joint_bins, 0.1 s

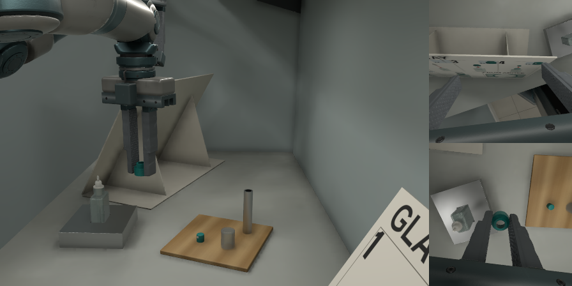R joints 100 3 -93 102 -81 85 -159, 481 111 133, 1 0 -100, 98 -22 1, 26. L joints 143 62 -112 125 -56 98 -119, 404 331 319, 0 0 -100, 0 -100 0, 128. Torso joints 626. Camera 797 -583 367, -24 94 -24, 97 25 1

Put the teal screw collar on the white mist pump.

130 128 131 138 129 129 126 1 128 128 128 128 128 128 128 255 128
